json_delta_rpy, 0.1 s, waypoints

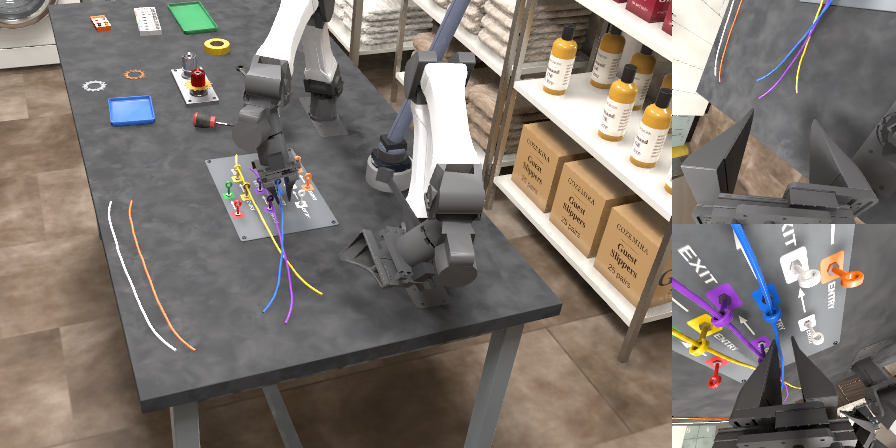R 249 52 26, -18 32 -93, -98 5 21, 20. L 199 367 113, 58 -31 -75, -81 -32 -49, 75. Camera 593 1332 940, -27 -76 -59, -95 30 6

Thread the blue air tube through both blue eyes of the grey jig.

{"right": {"position": {"x": 2.0, "y": 0.3, "z": 1.9}, "rotation": {"roll": 0.2, "pitch": 0.3, "yaw": -0.6}}, "left": {"position": {"x": 0.1, "y": 0.1, "z": 0.0}}}
